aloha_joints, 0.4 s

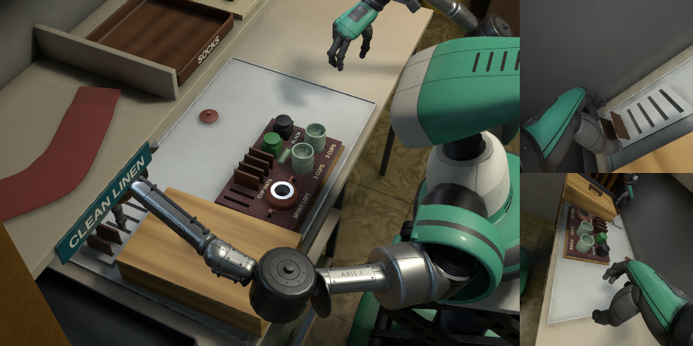R joints -7 80 60 121 116 -89 -23, 412 -322 958, 0 0 -100, 58 82 0, 62, tips 15 8 124, 24 85 125, 6 85 125, -10 40 66, -22 39 59. L joints 123 41 -96 59 88 -62 16, 758 290 903, 0 0 -100, -100 8 0, 50, tips 15 -2 125, 15 -91 125, 6 -43 74, -10 -41 66, -22 -39 60. Torso joints 103. Base. Camera 202 840 1866, 24 -61 -76, -93 -36 0
[2.140, 0.709, -1.682, 1.033, 1.539, -1.074, 0.274, 0.52, 0.015, -0.002, 0.125, 0.015, -0.091, 0.125, 0.006, -0.043, 0.074, -0.010, -0.041, 0.066, -0.022, -0.039, 0.060, -0.128, 1.403, 1.045, 2.106, 2.032, -1.550, -0.407, 0.64, 0.015, 0.008, 0.124, 0.024, 0.085, 0.125, 0.006, 0.085, 0.125, -0.010, 0.040, 0.066, -0.022, 0.039, 0.059, 0.103, 0.000, 0.000, 0.000]

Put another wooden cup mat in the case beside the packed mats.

[2.097, 0.731, -1.686, 1.071, 1.511, -1.029, 0.301, 0.52, 0.015, -0.001, 0.124, 0.015, -0.092, 0.125, 0.006, -0.044, 0.073, -0.010, -0.041, 0.066, -0.021, -0.039, 0.060, -0.128, 1.403, 1.045, 2.106, 2.032, -1.550, -0.407, 0.64, 0.015, 0.008, 0.124, 0.024, 0.085, 0.125, 0.006, 0.085, 0.125, -0.010, 0.040, 0.066, -0.021, 0.040, 0.059, 0.103, 0.000, 0.000, 0.000]
